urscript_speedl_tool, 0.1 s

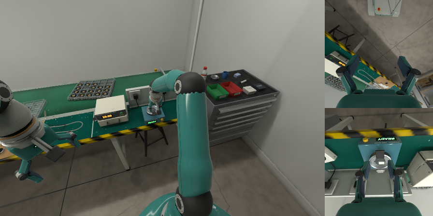R -51 586 613, -9 95 30, -96 0 -28, 47. L -292 357 159, 0 100 0, -48 0 -88, 96. Camera 725, 0 69 73, 100 0 0

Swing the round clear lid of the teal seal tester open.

speedl(in_tool([0.042, 0.014, 0.100, 0.00, 0.00, 0.00]), a=5) # right
rq_move(131) # right
speedl(in_tool([0.000, 0.000, 0.000, 0.00, 0.00, 0.00]), a=5) # left
rq_move(0) # left
